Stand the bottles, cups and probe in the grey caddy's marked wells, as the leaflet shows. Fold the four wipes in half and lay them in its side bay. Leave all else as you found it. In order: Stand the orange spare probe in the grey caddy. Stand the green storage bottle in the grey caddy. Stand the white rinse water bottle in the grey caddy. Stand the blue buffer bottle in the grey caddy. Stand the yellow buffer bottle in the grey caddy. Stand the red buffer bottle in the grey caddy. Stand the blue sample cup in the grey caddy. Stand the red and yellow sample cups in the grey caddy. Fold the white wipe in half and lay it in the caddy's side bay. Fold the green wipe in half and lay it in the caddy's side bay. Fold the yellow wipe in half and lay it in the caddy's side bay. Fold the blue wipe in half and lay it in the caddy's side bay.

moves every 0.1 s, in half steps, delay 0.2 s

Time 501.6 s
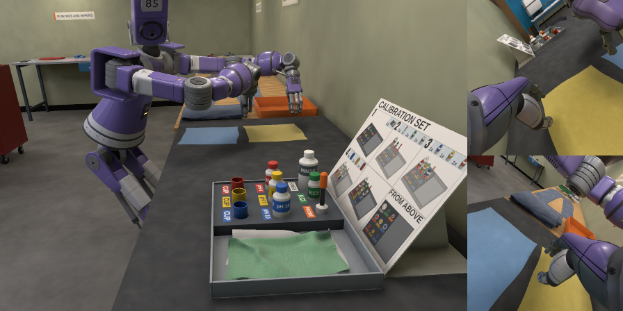C521 R511595627500600500494500600051t515534624i521600626m504600625r487600621e470556547 L563593640499600500494500600051t515466624i521400625m504400625r488400622e499552693

R510534500500500500500e500518510 L523540508
R506532501 L515534504
R503530500 L510532503
R501530502 L506530501
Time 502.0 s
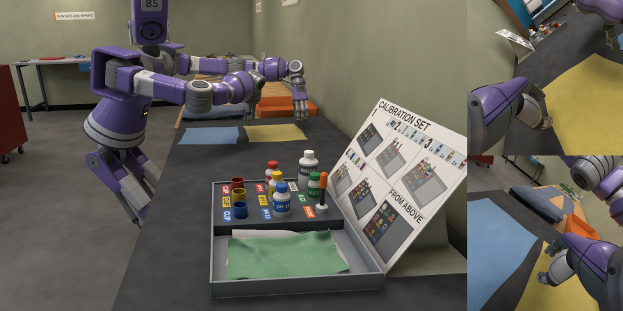C521 R515605628500600500493500600051t515534624i521600626m504600625r487600621e470559550 L571604642500600500494500600051t515466624i521400625m504400625r488400622e502553684

R502532499 L503532500
R500532500 L501532502
R500526500 L500530500
R500520500 L500526500
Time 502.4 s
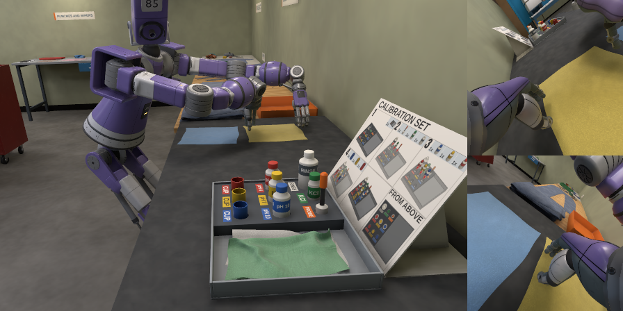C521 R515611628500600500493500600051t515534624i521600626m504600625r487600621e469563552 L572610642500600501494499600051t515466624i521400625m504400625r488400622e503556680

R500514500 L500518500
R500508500 L500510500
R500506500 L500508500
R500506500 L500508500
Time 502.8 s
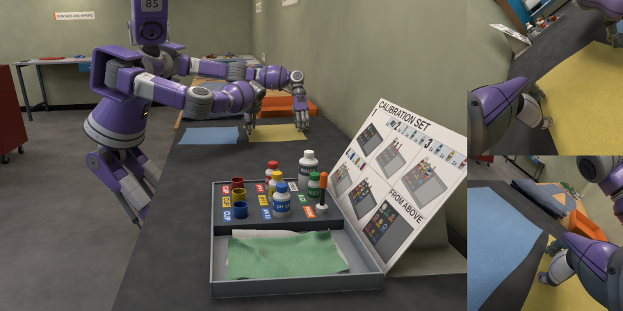C521 R515615628500600500493500600051t515534624i521600626m504600625r487600621e469565552 L572615642500600501494499600051t515466624i521400625m504400625r488400622e503558678

R500506500 L500506500
R500506500 L500504500
L500504500
R500504500
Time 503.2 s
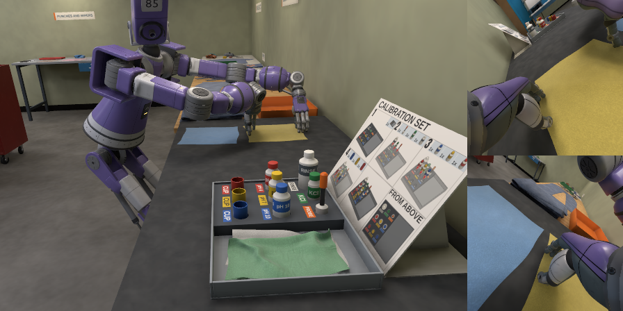C521 R515616628500600500493500600051t515534624i521600626m504600625r487600621e469566552 L572616642500600501494499600051t515466624i521400625m504401625r488400622e503558677

hold
L500504500t501498499
Lt502497498
Lt502498498
L500504500t500501500
Lt499502501
Lt499502502i500505500m500507500r500507500
Lt499501501i500514502m499516500r499518501
Li500517502r499518501
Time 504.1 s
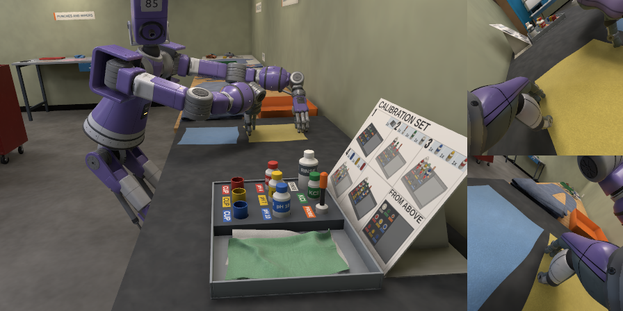C521 R515616628500600500493500600051t515534624i521600626m504600625r487600621e469566552 L572616642500600500494500600050t516465624i521400625m504401625r488400622e503558677

Li500516501m500514501r500517499
Li500512500m500512500
hold
Li500509499
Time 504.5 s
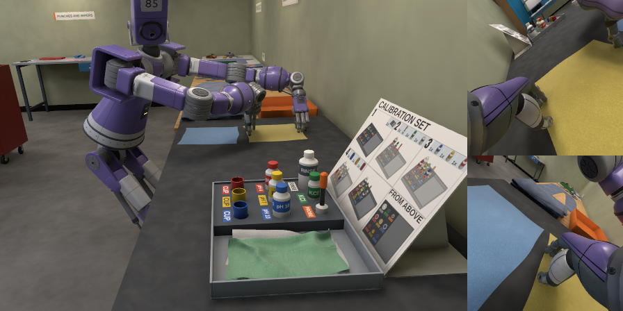C521 R515616628500600500493500600051t515534624i521600626m504600625r487600621e469566552 L572616641500600500494500600035t515466624i521413627m504418626r487421622e503558677

L501506504i500509499
hold
hold
hold
